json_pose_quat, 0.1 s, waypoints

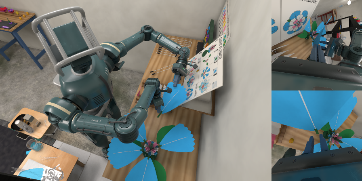R 410 93 1056, 26 -11 -96, 68 -69 26, 20. L 465 245 1145, 5 -87 -49, -49 -45 75, 2. Base. Camera 492 -365 1877, -26 53 -81, 92 40 -3
{"right": {"position": [0.410, 0.093, 1.056], "rotation": [0.104, 0.913, 0.382, 0.099], "gripper": 0.020}, "left": {"position": [0.465, 0.245, 1.145], "rotation": [0.485, 0.837, -0.205, 0.147], "gripper": 0.002}, "base": [0.000, 0.000, 0.000]}

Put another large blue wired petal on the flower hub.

{"right": {"position": [0.419, 0.094, 1.044], "rotation": [0.103, 0.915, 0.379, 0.092]}, "left": {"position": [0.465, 0.246, 1.145], "rotation": [0.483, 0.837, -0.211, 0.147], "gripper": 0.000}}
